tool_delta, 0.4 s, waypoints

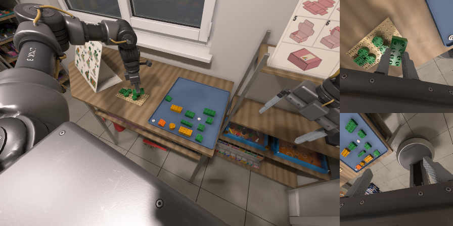R 325 334 218, -21 98 7, 64 19 -75, 110. L -177 513 565, 0 100 -1, 26 -1 -97, 24. Camera 620, 0 79 61, 100 0 0

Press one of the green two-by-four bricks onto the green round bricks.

R500499500 L444433505501500444476
